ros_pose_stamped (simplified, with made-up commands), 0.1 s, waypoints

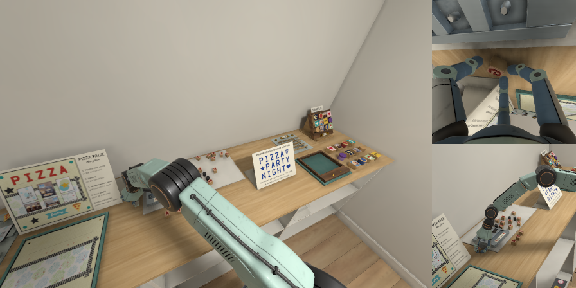R 609 431 24, 26 32 -91, -78 63 0, 37, tips 0 -49 146, 13 8 146, -14 8 146. Base. Camera 49 177 736, 73 -30 -62, -38 -93 0
pose: {position: {x: 0.6090, y: 0.4307, z: 0.0238}, orientation: {x: -0.421, y: 0.882, z: 0.093, w: 0.190}}
gripper: {position: 0.0375}
thumb: {thumb_x: 0.0000, thumb_y: -0.0486, thumb_z: 0.1460}
index: {index_x: 0.0131, index_y: 0.0083, index_z: 0.1460}
middle: {middle_x: -0.0140, middle_y: 0.0080, middle_z: 0.1460}
base: {forward: 0.0000, left: 0.0000, turn_left: 0.000}

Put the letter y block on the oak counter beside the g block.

pose: {position: {x: 0.6083, y: 0.4306, z: 0.0245}, orientation: {x: -0.421, y: 0.882, z: 0.093, w: 0.190}}
gripper: {position: 0.0357}
thumb: {thumb_x: 0.0000, thumb_y: -0.0456, thumb_z: 0.1460}
index: {index_x: 0.0121, index_y: 0.0073, index_z: 0.1460}
middle: {middle_x: -0.0130, middle_y: 0.0070, middle_z: 0.1460}
base: {forward: -0.0007, left: 0.0004, turn_left: 0.000}
